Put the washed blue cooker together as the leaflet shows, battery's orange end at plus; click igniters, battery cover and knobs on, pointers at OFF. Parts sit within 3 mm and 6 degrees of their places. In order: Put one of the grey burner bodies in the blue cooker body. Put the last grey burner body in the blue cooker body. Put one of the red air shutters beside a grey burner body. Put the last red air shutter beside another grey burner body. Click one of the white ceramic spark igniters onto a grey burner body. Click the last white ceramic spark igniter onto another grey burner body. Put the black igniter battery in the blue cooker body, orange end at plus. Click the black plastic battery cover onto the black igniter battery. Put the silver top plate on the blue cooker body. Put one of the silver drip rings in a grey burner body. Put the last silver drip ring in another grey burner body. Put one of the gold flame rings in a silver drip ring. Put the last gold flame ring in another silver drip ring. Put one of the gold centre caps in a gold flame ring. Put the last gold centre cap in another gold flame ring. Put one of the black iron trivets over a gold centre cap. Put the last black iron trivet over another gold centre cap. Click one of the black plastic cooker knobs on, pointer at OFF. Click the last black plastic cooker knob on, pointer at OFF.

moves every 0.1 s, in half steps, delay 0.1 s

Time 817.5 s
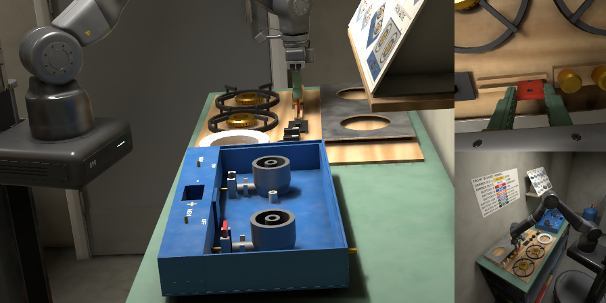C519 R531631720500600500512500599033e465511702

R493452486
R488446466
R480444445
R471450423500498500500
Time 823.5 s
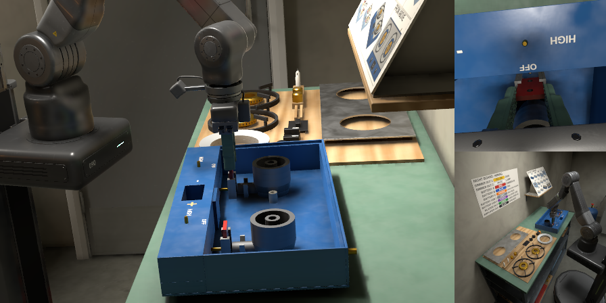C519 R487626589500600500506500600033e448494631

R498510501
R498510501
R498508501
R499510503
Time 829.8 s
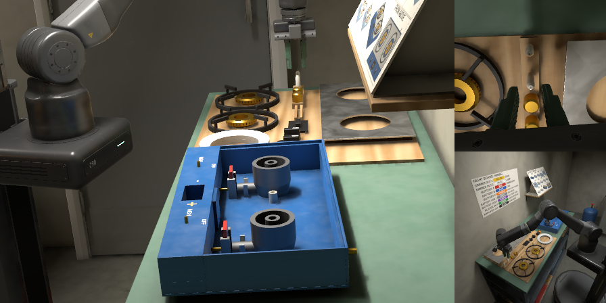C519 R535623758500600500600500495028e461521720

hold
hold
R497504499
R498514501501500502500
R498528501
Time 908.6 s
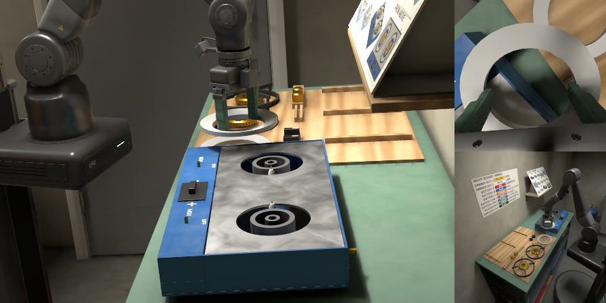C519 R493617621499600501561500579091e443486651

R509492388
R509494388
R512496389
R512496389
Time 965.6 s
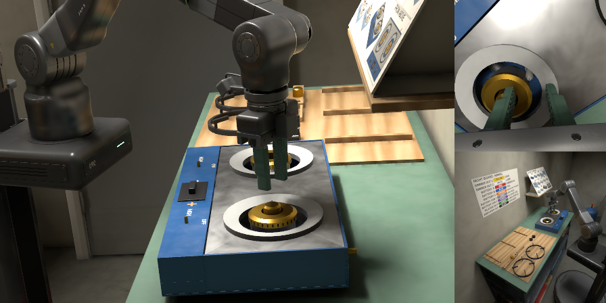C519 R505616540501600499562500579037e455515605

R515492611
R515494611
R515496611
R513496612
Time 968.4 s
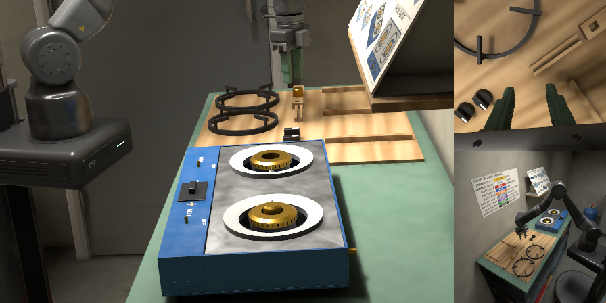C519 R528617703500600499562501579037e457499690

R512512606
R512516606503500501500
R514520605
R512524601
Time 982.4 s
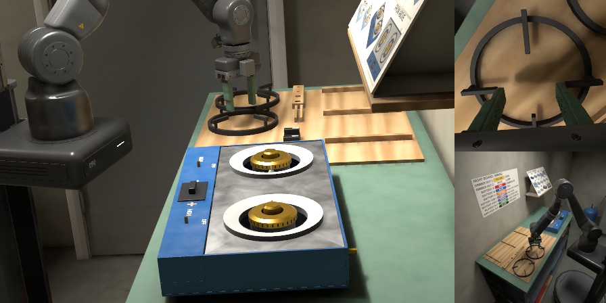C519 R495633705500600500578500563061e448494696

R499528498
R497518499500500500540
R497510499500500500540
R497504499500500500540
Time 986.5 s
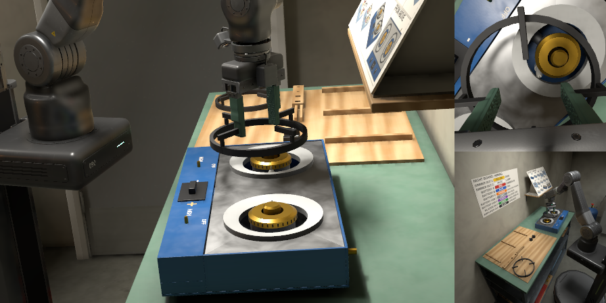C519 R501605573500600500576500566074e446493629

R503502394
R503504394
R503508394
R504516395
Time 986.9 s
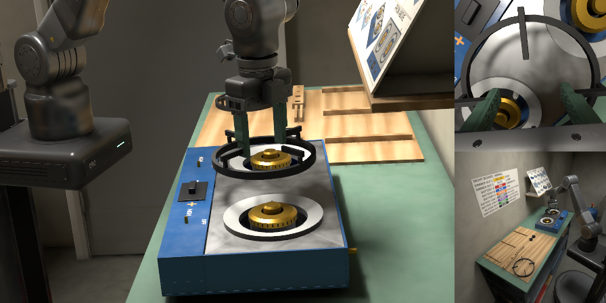C519 R502606550500600500575500566074e450503616

R504522400499498498500
R501528417
R500532437
R500530464
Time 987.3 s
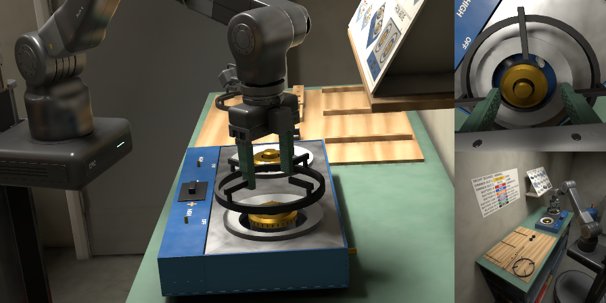C519 R503613530500600500575500566074e454517602

R501524484
R501510497
R498500501498500501500
R499496503
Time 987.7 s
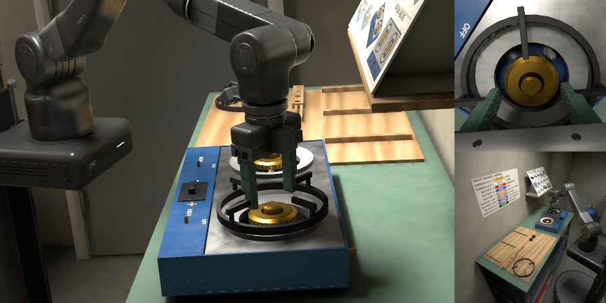C519 R503618526500600500575500566074e456523598

hold
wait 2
R500496504
R500500504
R499504503
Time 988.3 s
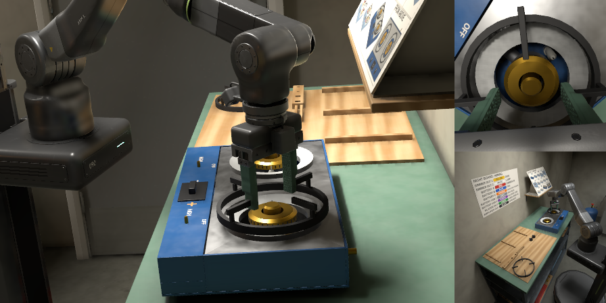C519 R504618526500600499575501566074e456523598

R499506503
R499506503
R499506503
R496508502
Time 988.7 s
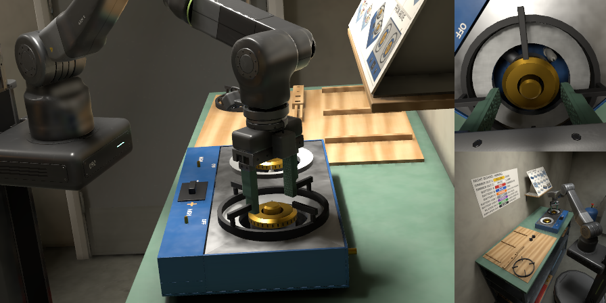C519 R504620526500600499575501566074e456524597

R496506502
hold
hold
R500496504
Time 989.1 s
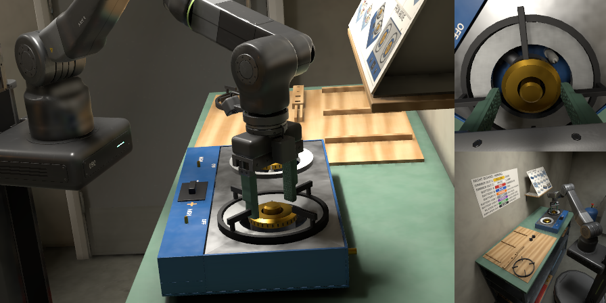C519 R503622526500600499575500566074e456525597

R501496506
hold
hold
hold
R499496503500500500490
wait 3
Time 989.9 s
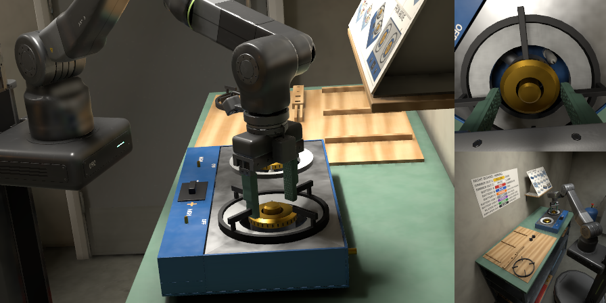C519 R504622526500600500575500566074e457525597

hold
hold
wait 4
R498498505
hold
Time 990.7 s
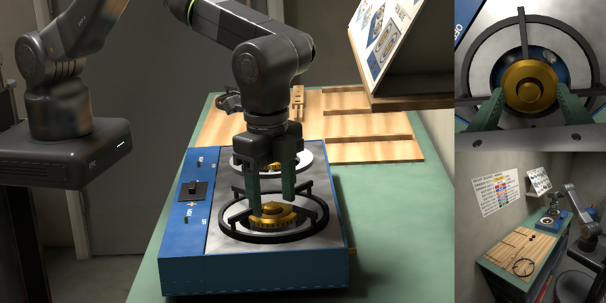C519 R504621526500600500575500566064e457525597

R498496505
hold
hold
hold
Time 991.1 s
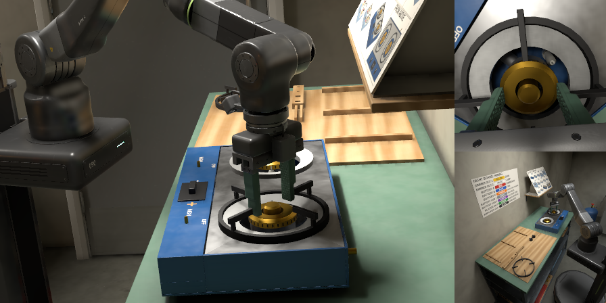C519 R504621527500600500575500566064e456524598

R499484503
R499472503
R499466512
R499470525
R498476555
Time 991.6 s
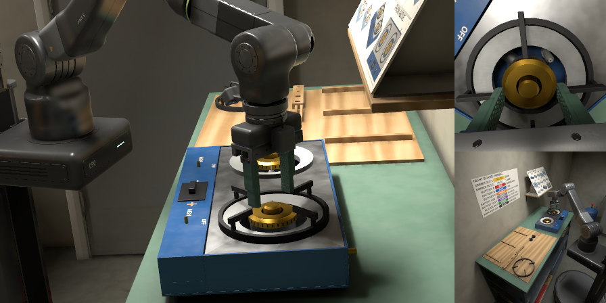C519 R504617528500600500575500566064e456522599

R498480581500500500497
R497484602
R498488613
R497492615500502500500
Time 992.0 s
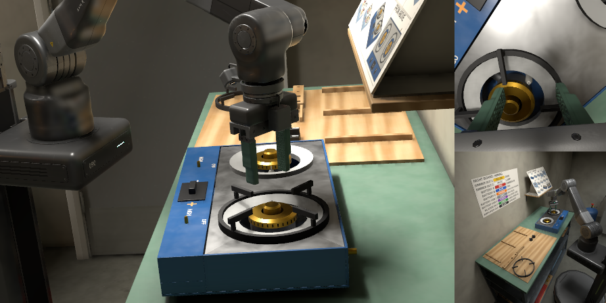C519 R503613543500600499575500566061e453511608

R497494615
R497496615
R498496617
R495496616
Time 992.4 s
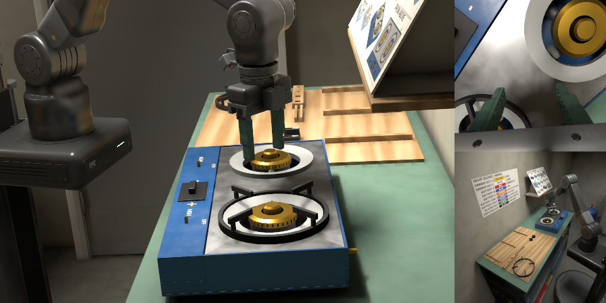C519 R503612567500600499575501566061e451500623

R495496616
R497498615
R497498615
R497498615502502499500
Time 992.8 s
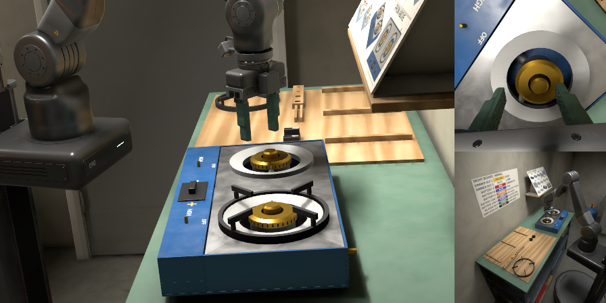C519 R502612592500600499575501566061e448492636

R497498615
R497500615
R497500615
R496498614
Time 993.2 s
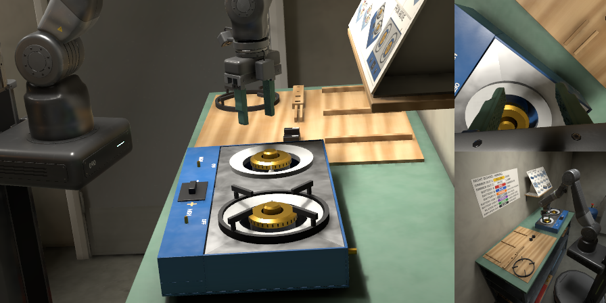C519 R502612616500600499576500565061e445487649

R496498614
R496498614501502502500
R497500615
R497500615
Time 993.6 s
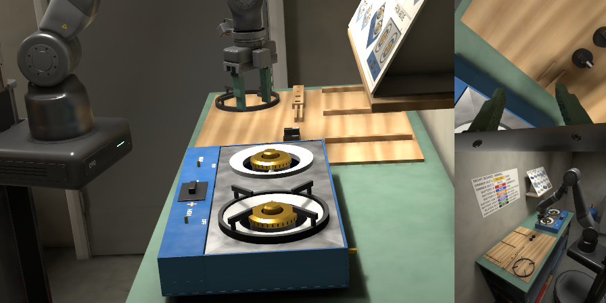C519 R501612640500600499576501564061e442485660

R498500613502500499500
R496500614
R496500614
R496502614
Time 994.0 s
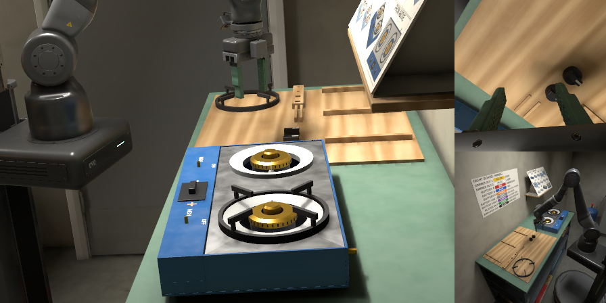C519 R501612665500600499577501564061e440484671

R498504613502502499500
R499504614
R499504614
R498506613
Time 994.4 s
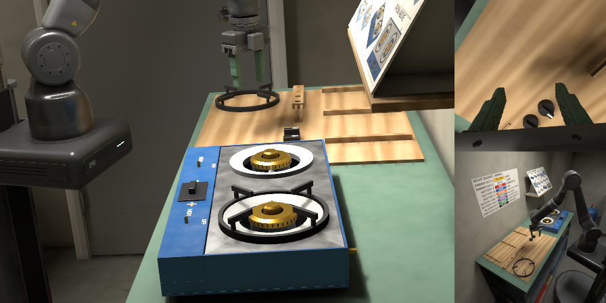C519 R500613689500600499577501563061e439485682

R497510611
R498510613
R498512613
R497516611
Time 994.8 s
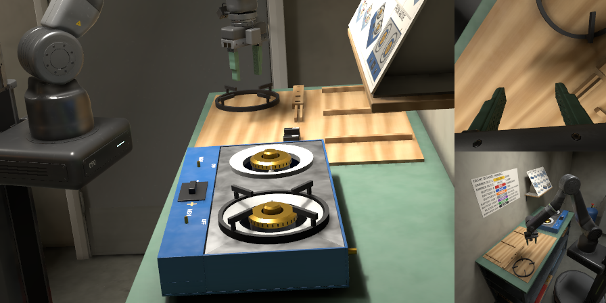C519 R500615714500600499577501563061e439489694

R497520611502502499500
R496526609
R496532605
R499540588
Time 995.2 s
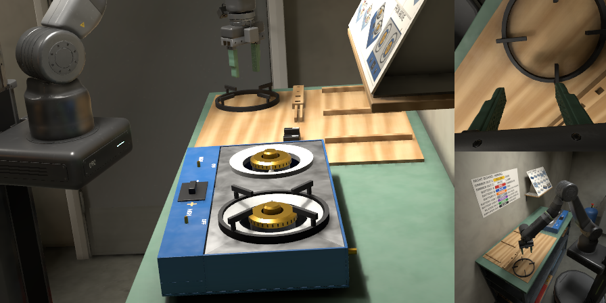C519 R499619738500600499578500563061e441495708

R498546568
R498542541
R499530521
R500514504
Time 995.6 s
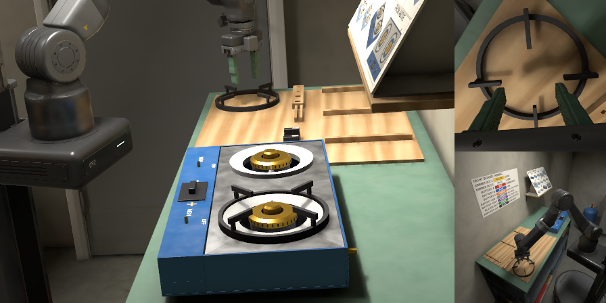C519 R499629753500600499578500563061e444504718

R500504500
hold
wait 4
R498498496
R499498494
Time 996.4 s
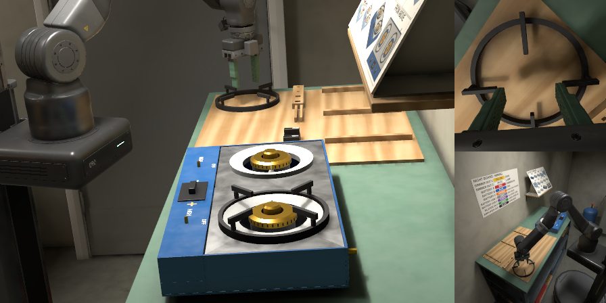C519 R499631754500600500578500563061e444505720

hold
R499498498
hold
R497502499
R499508498
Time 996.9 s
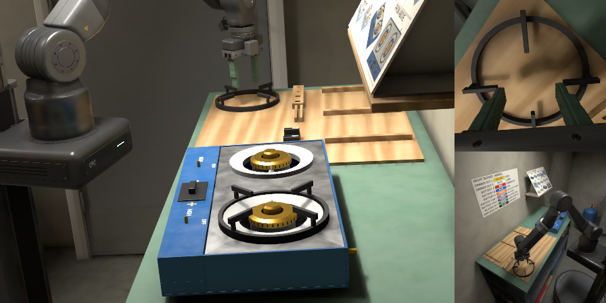C519 R499631753500600500578500563061e444505719

R499516498
R499526498
R497530499
R500526500
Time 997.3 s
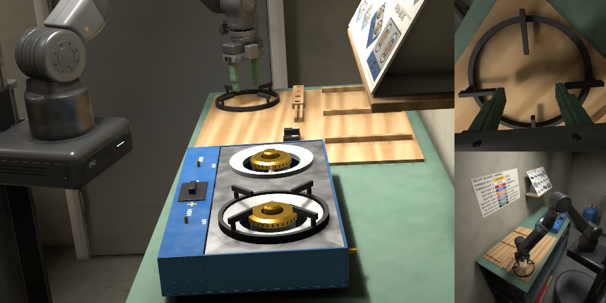C519 R499634753500600500578500563061e446507721

R499516498501500502540
R499508498501500502540
R499502498502500499540
R499500498502500499540
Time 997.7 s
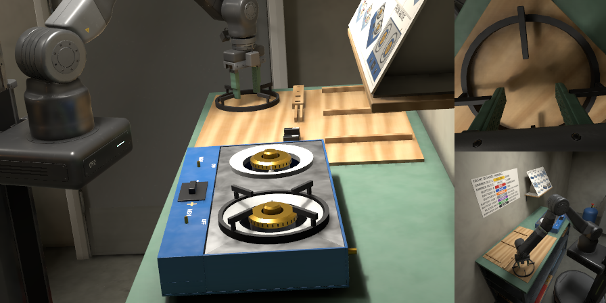C519 R499639753499600500578501563061e447509722

R497498499500500500539
hold
hold
hold
hold
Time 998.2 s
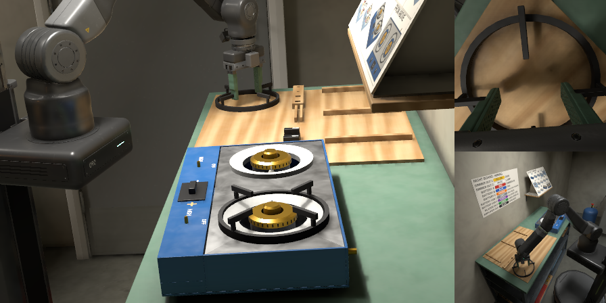C519 R499639753500600500578500563074e447509722

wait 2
R499496498
R499486498
R500470496
R500446487
R499426476
R499416458
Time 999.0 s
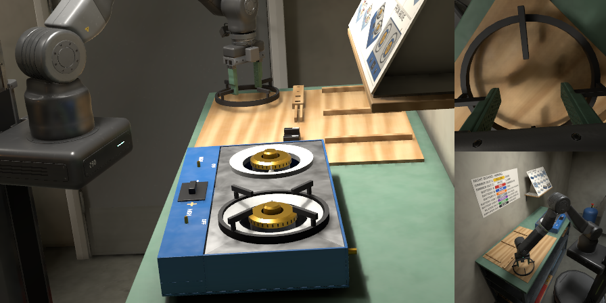C519 R499633752499600500578500563074e446506720

R500418437
R503430420
R504442409
R502452401
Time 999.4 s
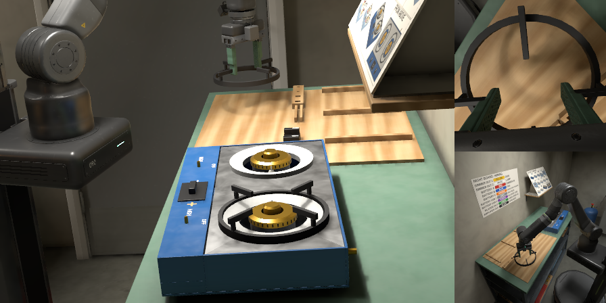C519 R500617740500600500578500563074e440495708

R502460396500498500500
R503468394
R503474394
R503478394
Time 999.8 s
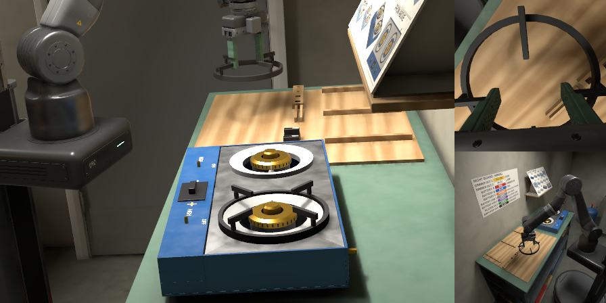C519 R501609719499600501577500564074e437488694

R502482392
R504486391499498498500
R504488391
R503492389
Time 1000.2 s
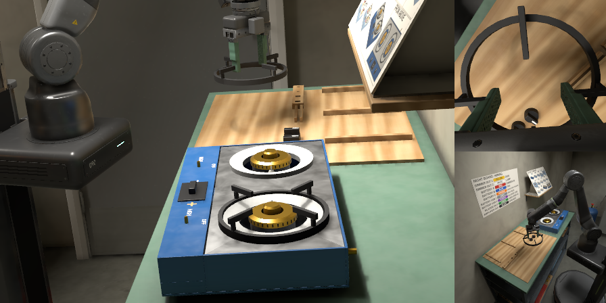C519 R502606696500600501577500564074e435484683

R503492389498500501500
R504494391
R502496392
R501498390500498500500
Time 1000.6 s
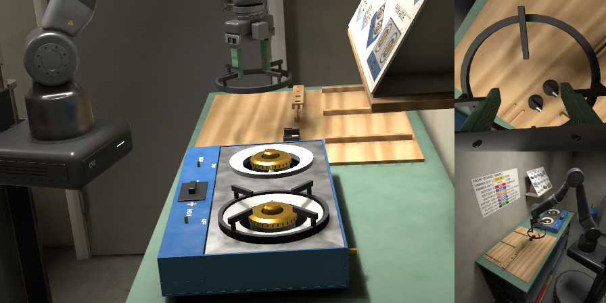C519 R503605673500600500576500565074e436482673

R503496389
R505496388
R504498391
R504498391
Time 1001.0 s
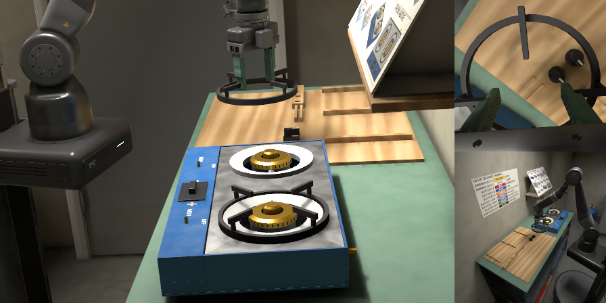C519 R504605650500600501576500565074e438483664

R504498391497498499500
R503500389
R504502391
R504506391500500500500
